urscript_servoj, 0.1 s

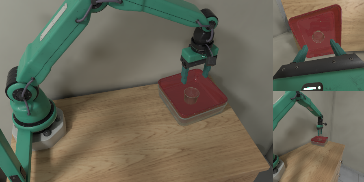R joints 0 38 77 65 -100, 551 3 135, 0 0 -100, -99 -17 0, 76. Camera 193 -632 752, 16 70 -70, 97 -23 0
servoj([-0.0055, 0.6575, 1.3453, 1.1408, -1.7376])
rq_move(78)

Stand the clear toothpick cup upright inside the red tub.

servoj([-0.0055, 0.6505, 1.3359, 1.1579, -1.7376])
